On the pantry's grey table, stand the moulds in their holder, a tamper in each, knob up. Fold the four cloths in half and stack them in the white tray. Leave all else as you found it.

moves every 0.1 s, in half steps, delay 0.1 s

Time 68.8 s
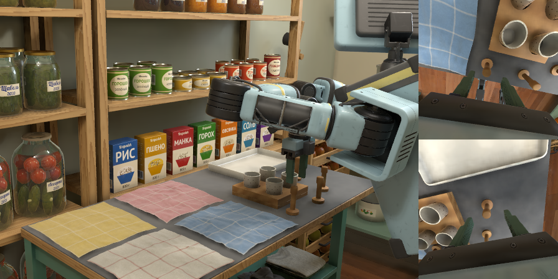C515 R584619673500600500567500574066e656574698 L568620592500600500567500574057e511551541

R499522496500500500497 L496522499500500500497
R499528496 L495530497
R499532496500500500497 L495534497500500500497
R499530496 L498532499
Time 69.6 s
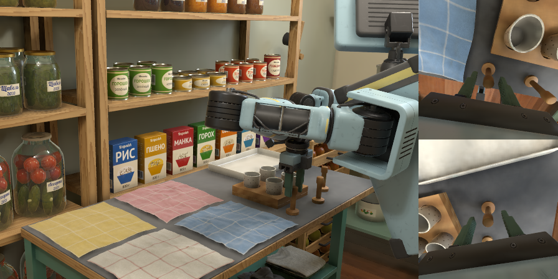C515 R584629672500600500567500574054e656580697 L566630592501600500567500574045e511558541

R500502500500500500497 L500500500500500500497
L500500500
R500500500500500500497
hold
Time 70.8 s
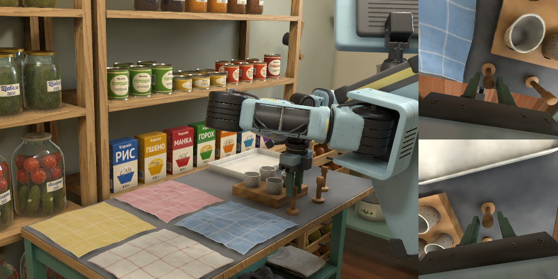C515 R584629672500600500567500574036e656580697 L566631592501600500567500574033e511558541

R500500500500500500497 L500500500500500500497
hold
R500500500500500500497 L500500500500500500497
hold
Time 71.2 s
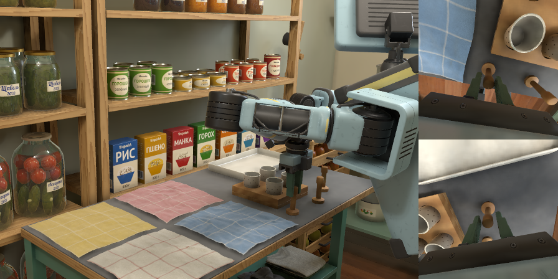C515 R584629672500600500567500574030e656580697 L566631592501600500567500574027e511558541

R500500500500500500497 L500500500500500500497
hold
R500500500500500500497 L500500500500500500497
hold
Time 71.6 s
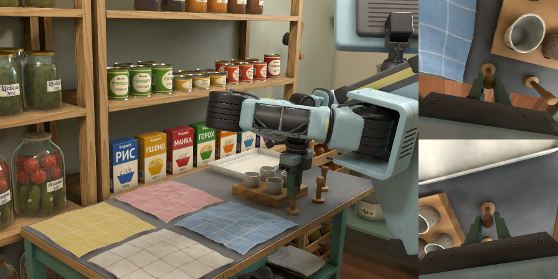C515 R584629672500600500567500574024e656580697 L566631592501600500567500574021e511558541

R500500500500500500497 L500500500500500500497
hold
R500500500500500500497
L500500500500500500496
L500500500500500500508
hold
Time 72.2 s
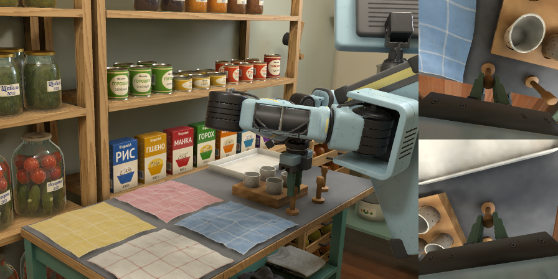C515 R584629672500600500567500574021e656580697 L566631592501600500567500574021e511558541

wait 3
L500494500
L500486500
L500472500
L500460500e503470495
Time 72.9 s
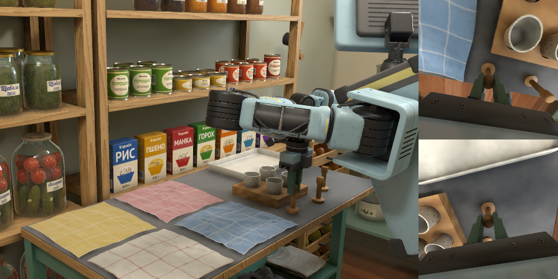C515 R584629672500600500567500574021e656580697 L566627592501600500567500574021e511556540

L502444499e505458494
L501434502
L491426511
L481428527
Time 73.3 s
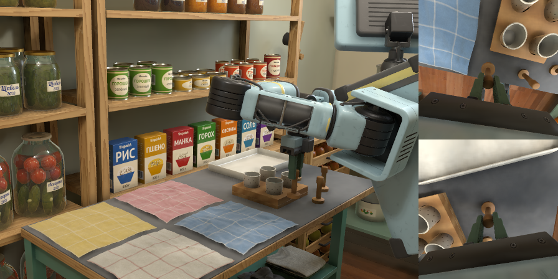C515 R584629672500600500567500574021e656580697 L566613593500600500567500574021e512547538

L465452550
L450480570e504494520
L442496578e507498531
L442500578
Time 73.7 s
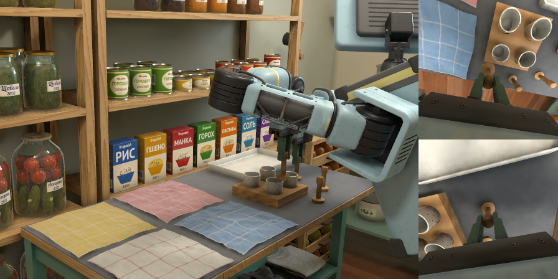C515 R584629672500600500567500574021e656580697 L556607607501600499567500574021e513545542

L444500578
L446500575
L450500570
L456500562
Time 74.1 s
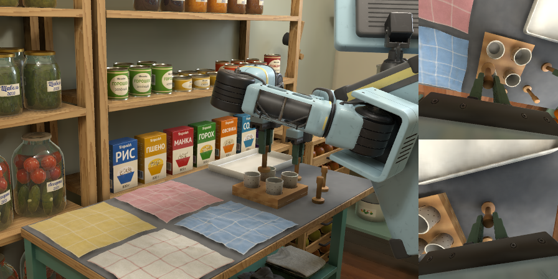C515 R584629672500600500567500574021e656580697 L544607623501600499567500574021e515547552

L470508545
L480516529
L490520514
L497516503
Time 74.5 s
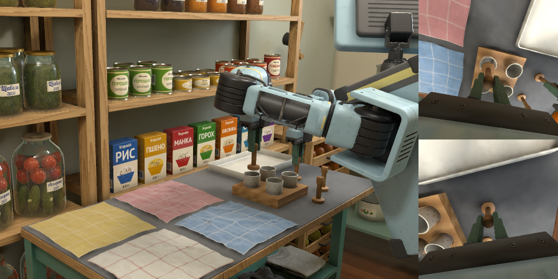C515 R584629672500600500567500574021e656580697 L539610630501600499567500574021e517550556

L500510500e500500500
L500506500e499492498
Le501496498
hold
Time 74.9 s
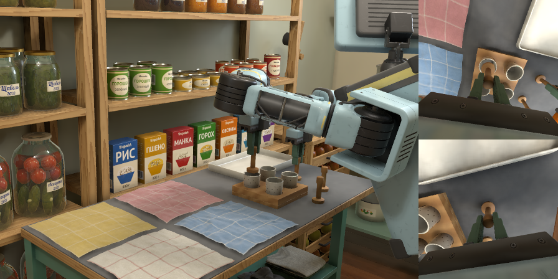C515 R584629672500600500567500574021e656580697 L539611630500600500567500574021e517549556

hold
hold
L499502498
L499506498
L499512498
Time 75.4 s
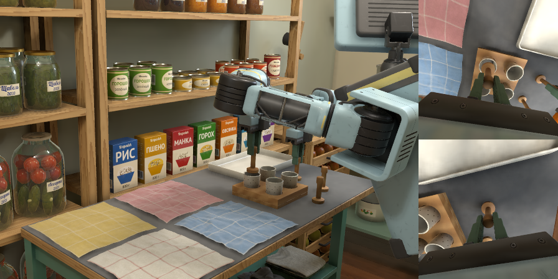C515 R584629672500600500567500574021e656580697 L539611630500600500567500574021e517550556

L501516498
L502522499
L500528500
L498532501
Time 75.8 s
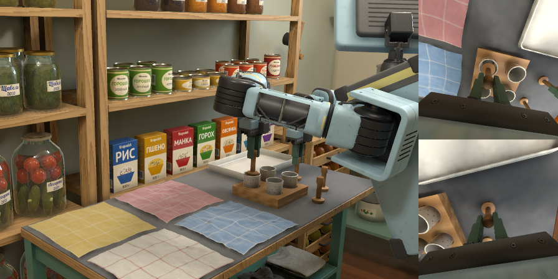C515 R584629672500600500567500574021e656580697 L539616630500600500567500574021e516552556

L500534500
L500532500
L500528500
L501520502
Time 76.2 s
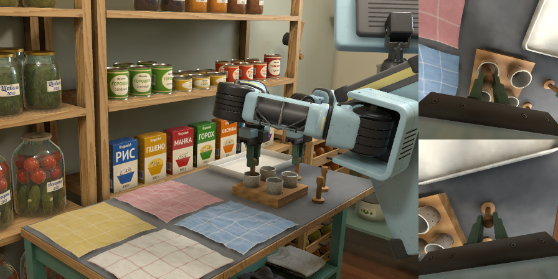C515 R584629672500600500567500574021e656580697 L539623630500600500567500574021e516556557

L500516500
L500512500
L500508500
hold
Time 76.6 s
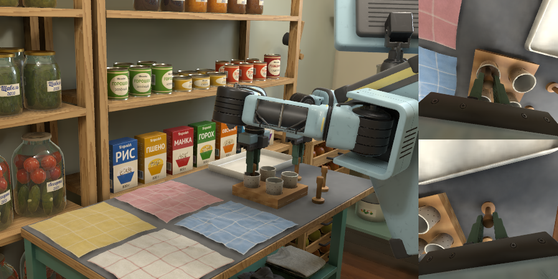C515 R584629672500600500567500574021e656580697 L539626630500600500567500574021e516558557

hold
hold
L500500500500500500519
hold
hold
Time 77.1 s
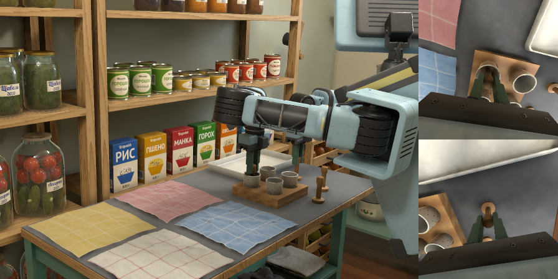C515 R584629672500600500567500574021e656580697 L539627630500600500567500574034e516558557

hold
hold
hold
L500492500
R500498500 L500480500
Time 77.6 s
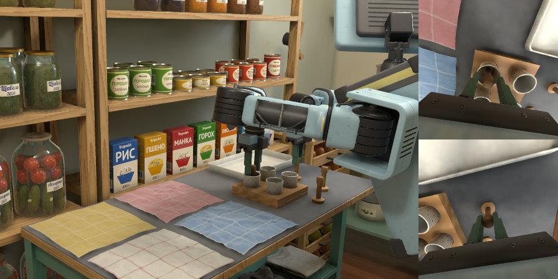C515 R584629672500600500567500574021e656580697 L539626630500600500567500574040e516557557

R500494500 L500464500
R500486500 L499450498500498500500
R500472500 L494446487500490500500
R500458500 L489452476500482500500e494470475
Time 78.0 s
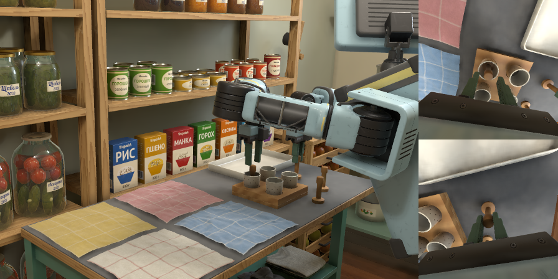C515 R584626672500600500567500574021e656578697 L538616629500600500564500577040e516553555

R500442500 L484474467500474500500e490476468
R498430499e495462504 L482492462500470500503
R486426490 L481498460500468500500
R470428476 L479496460500466500500
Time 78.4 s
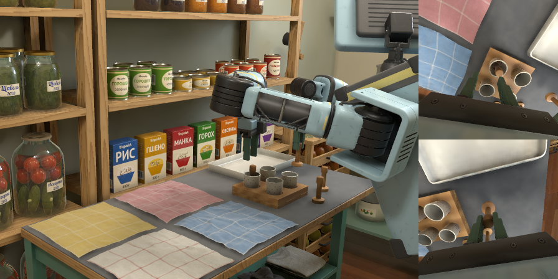C515 R583611671500600500567501575021e653571697 L535612621500600500546500589043e513549547

R449458457 L479500460499466498500
R430484444 L479498460500468500500
R423498440 L479500460500468500500
R425500439 L479498460500468500500
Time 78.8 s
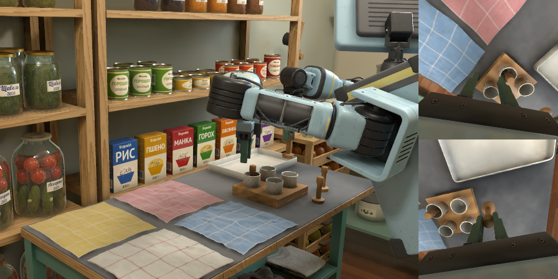C515 R569605660500600499567500575021e637568690 L530612612500600500522500598043e511549537

R432500443e430488457 L479498460500468500500
R442500453 L479498460500468500503
R456508465 L479498460500466500500
R470516478 L479498460500468500500
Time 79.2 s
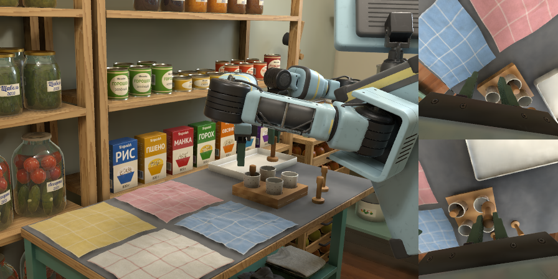C515 R556606649501600500567500575021e624566681 L525611603500600500496500600046e510549527

R486518488 L479498460500468500500
R496516495 L479498460500466500500
R500510500 L481498460499468498500
R501506502 L480498462499468498503e504496459
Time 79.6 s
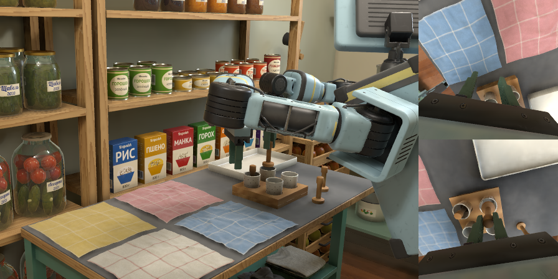C515 R554609648500600500567500575021e622568680 L521611594500600500472500596046e510550517

L479500460500468500500
L481498460500468500500
L479498460500468500500
L479498460500468500500
